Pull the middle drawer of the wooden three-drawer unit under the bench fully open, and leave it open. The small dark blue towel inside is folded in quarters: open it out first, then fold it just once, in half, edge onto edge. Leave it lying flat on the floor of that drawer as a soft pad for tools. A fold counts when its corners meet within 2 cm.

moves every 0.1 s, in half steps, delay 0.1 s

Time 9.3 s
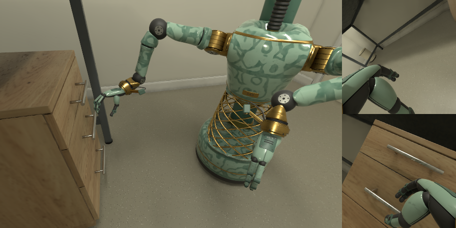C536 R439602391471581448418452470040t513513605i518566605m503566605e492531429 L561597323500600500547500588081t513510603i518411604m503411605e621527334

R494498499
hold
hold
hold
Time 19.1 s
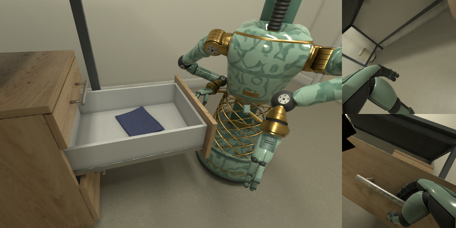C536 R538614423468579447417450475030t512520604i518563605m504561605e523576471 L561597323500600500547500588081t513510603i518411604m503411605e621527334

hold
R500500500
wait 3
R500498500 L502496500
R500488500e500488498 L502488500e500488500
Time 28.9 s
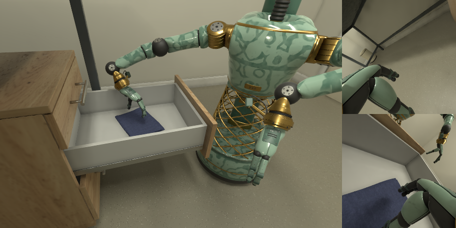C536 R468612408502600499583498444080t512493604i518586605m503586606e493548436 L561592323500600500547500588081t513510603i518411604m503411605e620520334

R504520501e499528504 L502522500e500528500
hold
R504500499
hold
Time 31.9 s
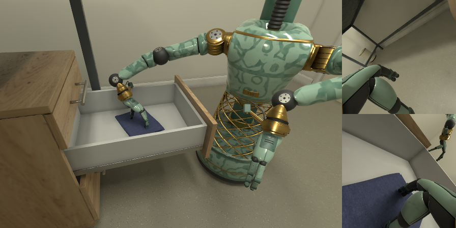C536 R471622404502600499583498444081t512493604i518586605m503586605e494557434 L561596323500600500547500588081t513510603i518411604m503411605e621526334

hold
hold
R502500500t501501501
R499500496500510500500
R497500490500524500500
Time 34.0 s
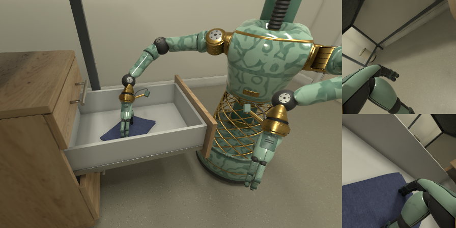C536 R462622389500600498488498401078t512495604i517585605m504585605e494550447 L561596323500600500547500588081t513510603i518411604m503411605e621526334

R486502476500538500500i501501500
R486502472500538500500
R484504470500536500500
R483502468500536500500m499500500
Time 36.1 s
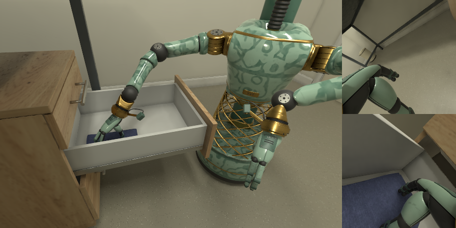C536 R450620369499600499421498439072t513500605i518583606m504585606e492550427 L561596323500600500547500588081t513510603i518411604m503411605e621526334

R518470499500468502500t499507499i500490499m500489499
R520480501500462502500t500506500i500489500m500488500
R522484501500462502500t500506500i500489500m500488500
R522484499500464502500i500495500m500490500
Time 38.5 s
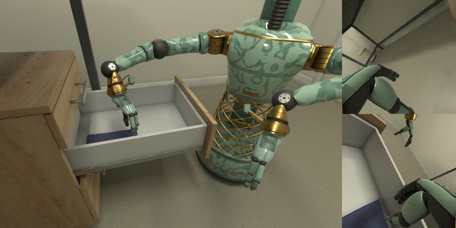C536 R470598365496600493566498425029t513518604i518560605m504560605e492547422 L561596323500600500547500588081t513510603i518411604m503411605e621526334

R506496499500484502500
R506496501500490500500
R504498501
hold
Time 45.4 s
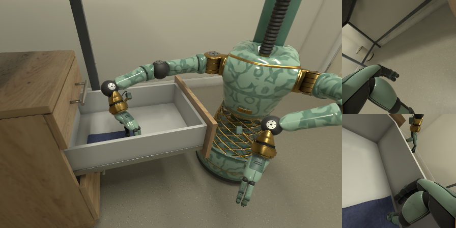C536 R471614364496600492575498434029t513519605i517560606m504560605e494565416 L561617323500600500547500588081t513510603i518411604m503411605e621546334

R502528502
R503524504
R501518504
R502516502
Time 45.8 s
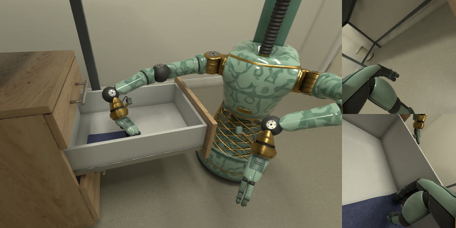C536 R471620365496600492575498434029t513519605i517560606m504560605e494568414 L561617323500600500547500588081t513510603i518411604m503411605e621546334

R504512501
R502508502500500502500
hold
hold
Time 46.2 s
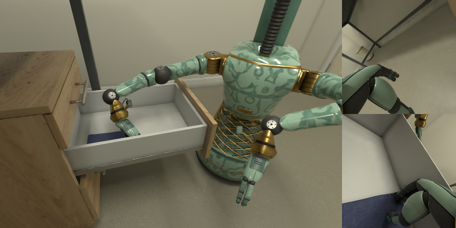C536 R471622364495600492575498434029t513519605i517559606m504560605e495569412 L561617323500600500547500588081t513510603i518411604m503411605e621546334

Rt500504500i500495500m500497500
R502508502t500506500i500494500m500495500
Ri500493500m500495500
Rt500506500i500492500m500495500
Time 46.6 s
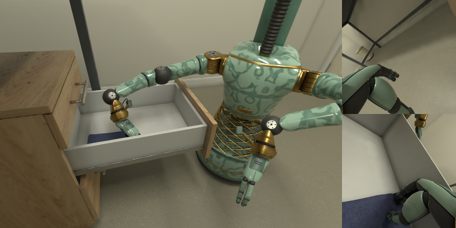C536 R471622364496600492575498434023t513521605i517557606m504557605e495569412 L561617323500600500547500588081t513510603i518411604m503411605e621546334

Rt500505500i500492499m500495500
Rt500506500i500497499m500495500
Rt500506500m500495500
Rt500507500m500495500
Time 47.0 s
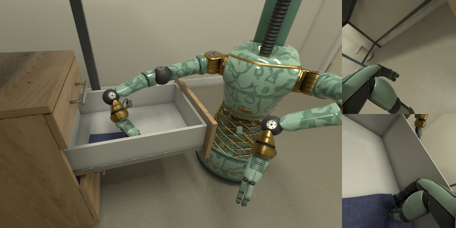C536 R471622364495600492575498434013t512526605i517551605m504551605e496569412 L561617323500600500547500588081t513510603i518411604m503411605e621546334

Rt500507499m500495500
Rt501508499m500494500
Rt501503499m500494499
R503504504t501503499m500497499
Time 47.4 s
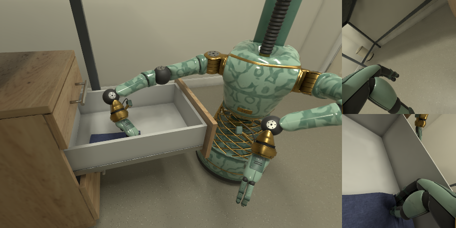C536 R471622364495600492575498434006t512530605i517551605m504546606e495569412 L561617323500600500547500588081t513510603i518411604m503411605e621546334

R503488504t501508497i500497499m500497498
R503470504t502512496i500494498m500497498
R505454503t502514496i500492498m500496498
R504452501t501512496
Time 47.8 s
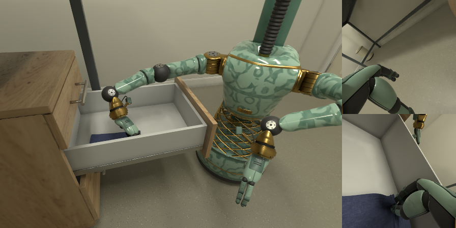C536 R470618365495600492575499434000t513534604i517549604m504545605e494567414 L561617323500600500547500588081t513510603i518411604m503411605e621546334

R504470501
R504490501
hold
hold
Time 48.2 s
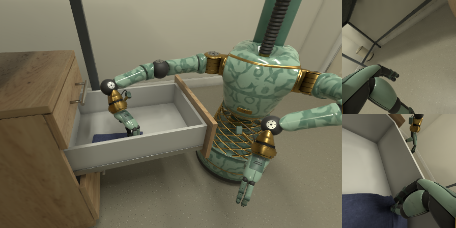C536 R470612365495600492575499434000t513535604i518549605m503545605e494564416 L561617323500600500547500588081t513510603i518411604m503411605e621546334

hold
Ri500501501m500503500
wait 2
Ri500499499
Ri500499499
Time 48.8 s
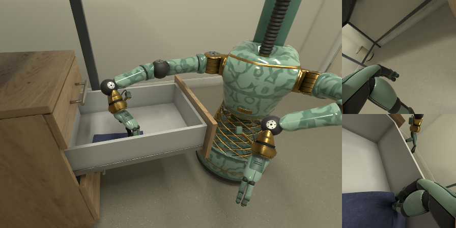C536 R470612365495600492575499434000t513541602i518552607m503549606e494564416 L561617323500600500547500588081t513510603i518411604m503411605e621546334

Ri500498499
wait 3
Rt499495501
hold
hold
Rt500498501
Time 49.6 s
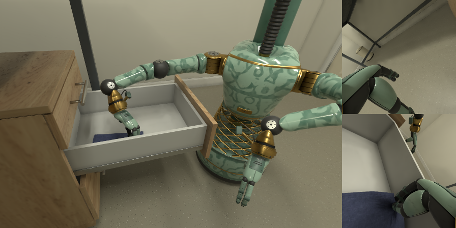C536 R470612365495600492575499434000t513538602i518552606m503548606e494564416 L561617323500600500547500588081t513510603i518411604m503411605e621546334

hold
hold
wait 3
Rt500498501
hold
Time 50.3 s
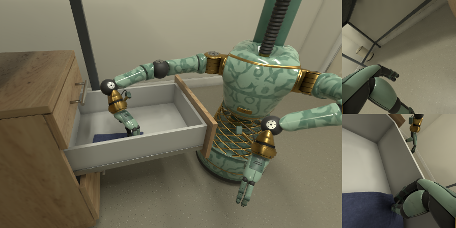C536 R470612365495600492575499434000t513536603i518551606m503548605e494564416 L561617323500600500547500588081t513510603i518411604m503411605e621546334

hold
hold
hold
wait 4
R501500504500510500500t500489500i500505500m500507500
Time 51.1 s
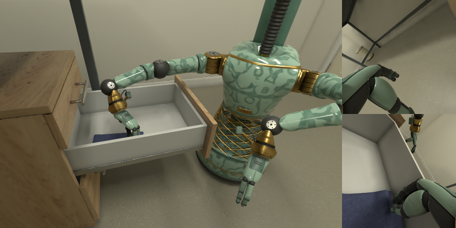C536 R470612365495600492575499434003t512534604i518551606m503548605e494564416 L561617323500600500547500588081t513510603i518411604m503411605e621546334

R497500507500522498500t500481500i500513500m500516500
R493500509500530498500t500476500i500519500m500517500
R493502509502534498500t500482500m500516500
R491502509501536496500
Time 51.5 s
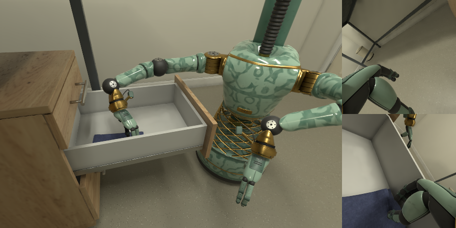C536 R469613366495600493565498424031t512518605i518562606m503561606e492564422 L561617323500600500547500588081t513510603i518411604m503411605e621546334

R491500509499536496500
R491502509500534498500
R491502507500534498500
R491500507502536498500
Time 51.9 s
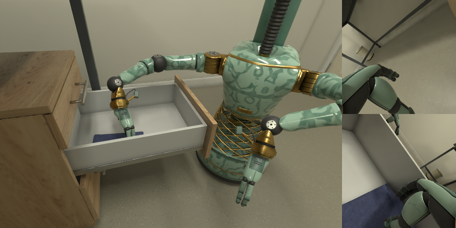C536 R467613368496600495542497409050t512508605i518570605m503570605e491563430 L561617323500600500547500588081t513510603i518411604m503411605e621546334

R491500509502536498500
R489502510500534498500
R489502508500534498500
R491502507502534498500
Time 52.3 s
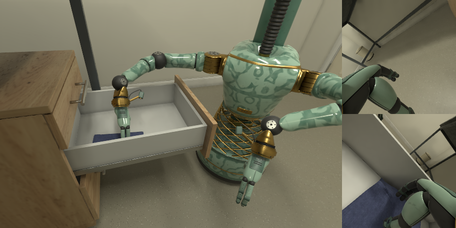C536 R464614369497600496516497401050t512508605i518570605m503571605e491562436 L561617323500600500547500588081t513510603i518411604m503411605e621546334

R491500509501534496500e502506516 Le498500500
R489500510499536496500
R489502510500536498500
R491504507502534500500
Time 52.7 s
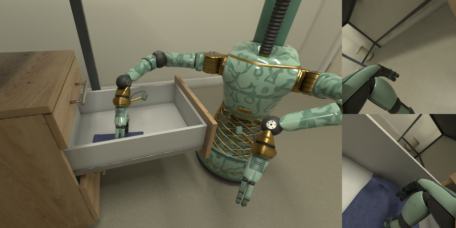C536 R462614371499600497489497401050t512508605i518570605m503571605e492562441 L561617323500600500547500588081t513510603i518411604m503411605e621546335

R493508507502534500500
R493508505500534500500
R493506505500534500500
R495506505500530500500
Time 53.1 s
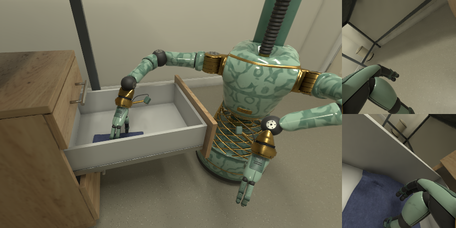C536 R459616372499600498463498407050t512508605i518570605m503571605e492562443 L561617323500600500547500588081t513510603i518411604m503411605e621546334

R495506505498526500500
R496510503500520500500
R498514502500514500500
R500518502500508500500
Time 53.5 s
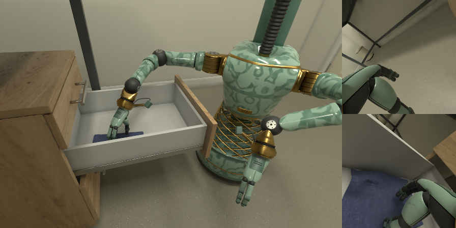C536 R458618373499600499446498416050t512508605i518570605m503571605e492562443 L561617323500600500547500588081t513510603i518411604m503411605e621546334

R500520502
R502512502
R502502500
hold
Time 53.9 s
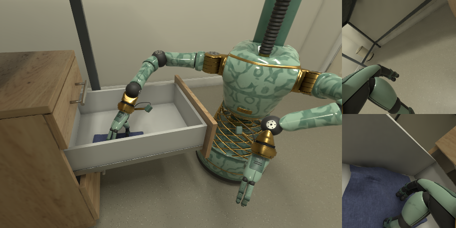C536 R458622374499600499443498418050t512508605i518570605m503570605e492563442 L561617323500600500547500588081t513510603i518411604m503411605e621546335

hold
R500502502
R493502507500496500500
R484502512500490500500
R480504517500488500500
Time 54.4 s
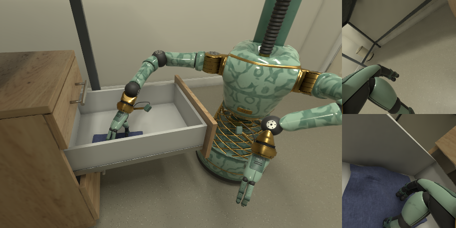C536 R456622374499600499445498417050t513508605i518570605m503570605e492563442 L561617323500600500547500588081t513510603i518411604m503411605e621546335

R478504517500488500500
R478504517500488500500
R482504515500490500500
R489504510
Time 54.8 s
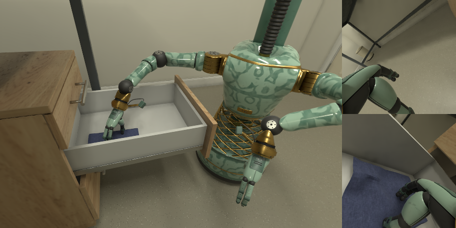C536 R452622378500600498452498412050t514508605i518570605m503570605e492563442 L561617323500600500547500588081t513510603i518411604m503411605e621546335

R497504505500498502500
Ri499501500m500501500
hold
R502496500t499505500i500496500m500496500
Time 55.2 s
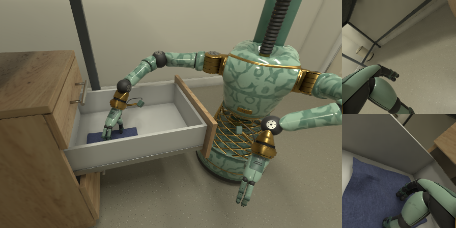C536 R451622378499600498454498411050t514508605i518571605m503571605e492563442 L561617323500600500547500588081t513510603i518411604m503411605e621546335

R504480499t499512500i500488500m500488500
R508464499t499512500m500488500
R525468488t500504500i500495500m500495500
R539484476t500505499i500496499m500498499
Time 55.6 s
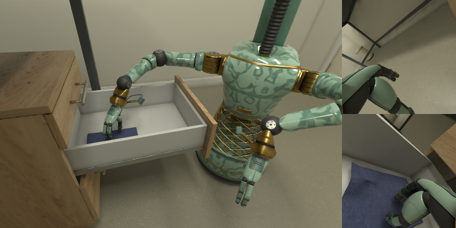C536 R452617378499600499454498411030t513518605i517560606m504560605e492562443 L561617323500600500547500588081t513510603i518411604m503411605e621546335

R548496467t500502500i500496500m500497500
R553502464t500504500
R556504466t500502500i500498500m500499500
R554504466t501508498i500495498m500497499
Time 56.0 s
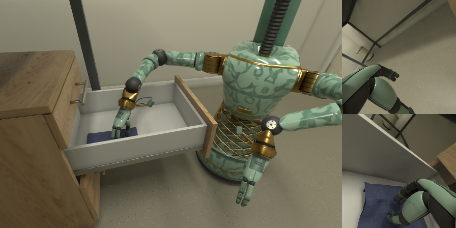C536 R462616370499600499454498411024t513521605i517557605m504557605e492561442 L561617323500600500547500588081t513510603i518411604m503411605e621546335

R546504471t500501500i501500500m500499500
R537502477i500501500
R520500487i500502501
R508500497
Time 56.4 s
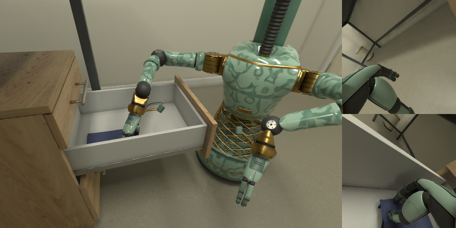C536 R471617364499600499454498411021t513523604i518556605m504556605e491561439 L561617323500600500547500588081t513510603i518411604m503411605e621546335

hold
hold
R500498502500502500500
hold
R502500500
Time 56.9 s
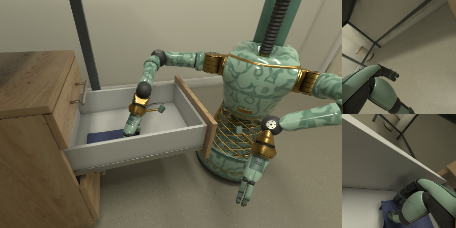C536 R471617364499600499453498412021t513523604i518556605m504556605e491561439 L561617323500600500547500588081t513510603i518411604m503411605e621546335

Re499492494 Le498500500
Re501482492
Re501476490 Le496500501
Re502472488
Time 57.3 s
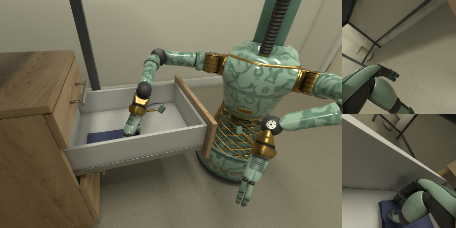C536 R472617364499600499453498412021t513523604i518556605m504556605e491559438 L561617323500600500547500588081t513510603i518411604m503411605e621546335

Re502472486
Re502474488
Re503470481
Re507462475
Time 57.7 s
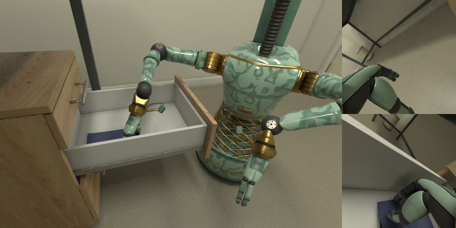C536 R472617364499600498453498412021t513523604i518556605m504556605e492553436 L561617323500600500547500588081t513510603i518411604m503411605e621546335

Re508462473
Re510464470
Re513462464
Rt500498500i500501500m500501500e516462459
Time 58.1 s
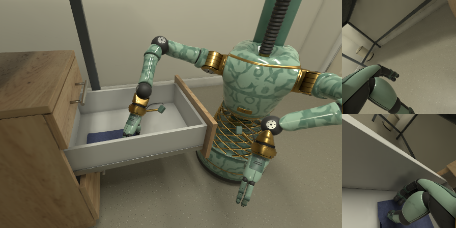C536 R472617364499600498453498412021t513523604i518556605m504556605e493545431 L561617323500600500547500588081t513510603i518411604m503411605e621546335

R507486507498498500500t500490500i500509500m500509500e515468480
R512472512496496499500
R516470516487492496500t500493500i500507500
R520478515477488493500e502488530
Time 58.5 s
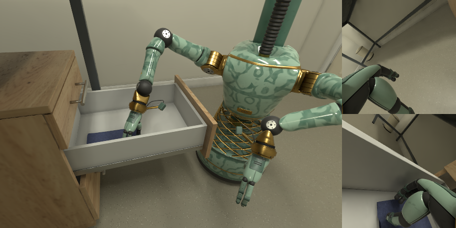C536 R472614365500600497454497411035t513516605i518563605m504563605e497537428 L561617323500600500547500588081t513510603i518411604m503411605e621546335

R520484513473484492500e511478505
R520484513470484490500e510482497
R518486514471486492500
R518488512473486494500
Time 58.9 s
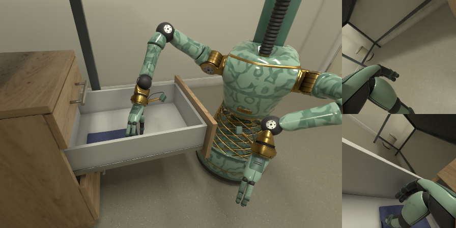C536 R476610368507597477463481409040t513513604i518565605m504565605e498533433 L561617323500600500547500588081t513510603i518411604m503411605e621546335

R511492505480498499500e490522530
R508500497490510503500e491528534
R509504495497514505500e493524523
R511506494499518506500e499500492
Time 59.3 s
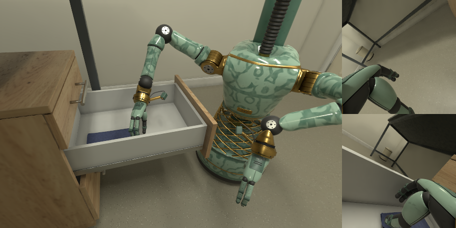C536 R478608368508592463464468412040t513513604i518565605m504565605e497537440 L561617323500600500547500588081t513510603i518411604m503411605e621546335

R511510494499524510500e508470442
R507514493500530514500e514466413
R505514491498532514500
R503512490498534512500
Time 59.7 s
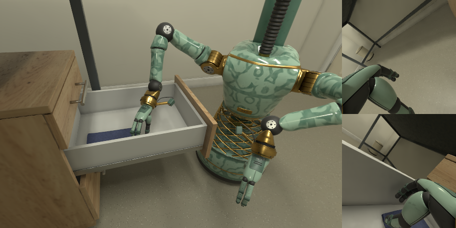C536 R480610366495592461452464420040t513513604i518565605m504565605e498533430 L561617323500600500547500588081t513510603i518411604m503411605e621546335

R503512490498532512500
R505514491498530512500
R503514493497526510500
R501516494497520508500
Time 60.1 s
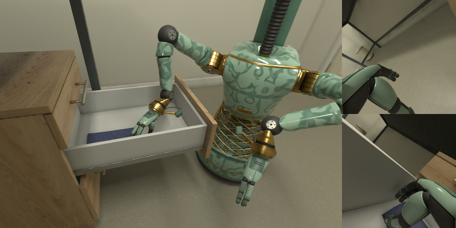C536 R480613364479590463439458432040t513513604i518565605m504565605e501534415 L561617323500600500547500588081t513510603i518411604m503411605e621546335

R497520496497514507500
R498520498499508504500
R500512500
hold
